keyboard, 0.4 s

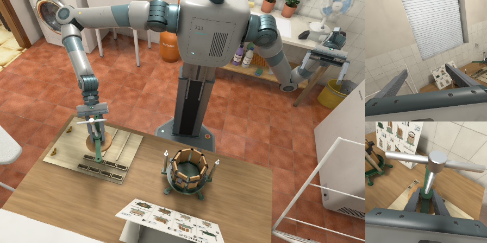R -302 937 568, 16 75 -65, -97 0 -24, 38. L 602 542 678, -54 7 -84, -82 16 55, 128. Base. Camera 1148, 8 80 60, 99 -11 0

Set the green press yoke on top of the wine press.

R> d64 r32 s23 q10 x10
